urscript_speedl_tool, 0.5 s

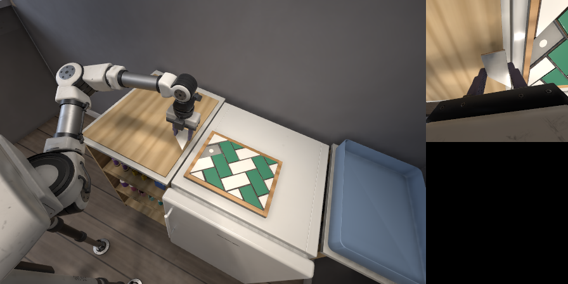R -38 610 482, -1 100 0, 95 1 -31, 47. Base. Camera 1537, 10 80 60, 99 -13 0

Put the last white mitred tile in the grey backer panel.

speedl(in_tool([0.032, 0.181, 0.034, -0.01, 0.01, 1.36]), a=5)
rq_move(169)
set_base([0.000, 0.000, 0.000])
